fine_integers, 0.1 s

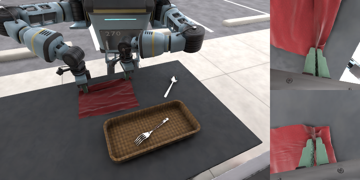R 436 -209 20, -1 -1 -100, -96 -28 2, 7. L 349 18 18, 0 0 -100, -96 -27 0, 2. Base. Camera 969 -2 552, -69 8 -72, 9 100 2
43631,-20942,2039,25011,-18794,-130,694,34937,1779,1793,-25073,18924,-23,222,0,0,0

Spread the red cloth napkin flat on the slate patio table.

42536,-21185,3408,24917,-18735,-283,656,34511,1689,2584,-25156,18991,125,433,-6,3,0
